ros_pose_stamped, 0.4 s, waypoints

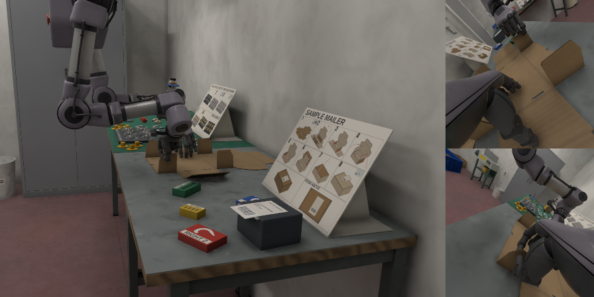R 268 -111 52, 0 20 -98, -1 98 20, 0, tips 16 36 108, 21 50 109, 5 45 63, -12 43 55, -28 40 51. L 391 124 16, 1 -3 -100, -1 100 -3, 96, tips 16 8 124, 26 -106 124, 5 -106 126, -16 -107 122, -39 -101 104. Base. Camera -48 -1474 420, 36 91 -23, 93 -36 3
right_pose: {position: {x: 0.2685, y: -0.1106, z: 0.0515}, orientation: {x: -0.003, y: 0.995, z: 0.102, w: 0.000}}
right_gripper: {position: 0.0000}
right_thumb: {thumb_x: 0.0157, thumb_y: 0.0358, thumb_z: 0.1082}
right_index: {index_x: 0.0211, index_y: 0.0497, index_z: 0.1091}
right_middle: {middle_x: 0.0050, middle_y: 0.0446, middle_z: 0.0628}
right_ring: {ring_x: -0.0118, ring_y: 0.0431, ring_z: 0.0553}
right_little: {little_x: -0.0277, little_y: 0.0399, little_z: 0.0507}
left_pose: {position: {x: 0.3907, y: 0.1242, z: 0.0158}, orientation: {x: -0.007, y: 1.000, z: -0.013, w: 0.007}}
left_gripper: {position: 0.0960}
left_thumb: {thumb_x: 0.0157, thumb_y: 0.0081, thumb_z: 0.1235}
left_index: {index_x: 0.0260, index_y: -0.1058, index_z: 0.1243}
left_middle: {middle_x: 0.0050, middle_y: -0.1061, middle_z: 0.1259}
left_ring: {ring_x: -0.0161, ring_y: -0.1065, ring_z: 0.1218}
left_little: {little_x: -0.0394, little_y: -0.1007, little_z: 0.1039}
base: {forward: 0.0000, left: 0.0000, turn_left: 0.000}

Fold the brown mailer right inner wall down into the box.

right_pose: {position: {x: 0.2968, y: -0.1098, z: 0.0632}, orientation: {x: -0.006, y: 0.994, z: 0.106, w: 0.000}}
right_thumb: {thumb_x: 0.0196, thumb_y: 0.0584, thumb_z: 0.0950}
right_index: {index_x: 0.0201, index_y: 0.0305, index_z: 0.0938}
right_middle: {middle_x: 0.0050, middle_y: 0.0448, middle_z: 0.0634}
right_ring: {ring_x: -0.0117, ring_y: 0.0432, ring_z: 0.0552}
right_little: {little_x: -0.0275, little_y: 0.0400, little_z: 0.0507}
left_pose: {position: {x: 0.3855, y: 0.1242, z: 0.0039}, orientation: {x: -0.009, y: 1.000, z: 0.001, w: -0.001}}
left_thumb: {thumb_x: 0.0167, thumb_y: 0.0083, thumb_z: 0.1236}
left_index: {index_x: 0.0259, index_y: -0.1058, index_z: 0.1245}
left_middle: {middle_x: 0.0050, middle_y: -0.1111, middle_z: 0.1264}
left_ring: {ring_x: -0.0161, ring_y: -0.1059, ring_z: 0.1217}
left_little: {little_x: -0.0395, little_y: -0.1015, little_z: 0.1037}
